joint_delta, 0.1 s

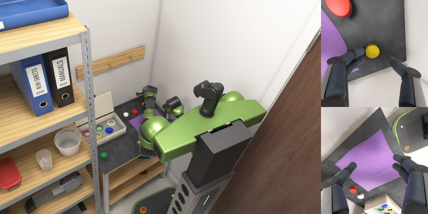R joints -14 2 126 -22 -94 -152, 482 -161 856, 0 0 -100, -93 37 0, 84, tips 0 -51 146, 12 50 147, -12 50 147. L joints -30 45 46 -16 -45 -159, 736 -120 793, 15 -4 -99, 95 -26 15, 44, tips 0 31 145, 12 -30 147, -12 -30 147. Torso joints 528. Camera -503 669 2295, 55 -42 -72, -48 -86 14

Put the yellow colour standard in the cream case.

R500500500500500500501t500500500i500500500m500500500 L501503472494524509498t500499500i500502500m500502500
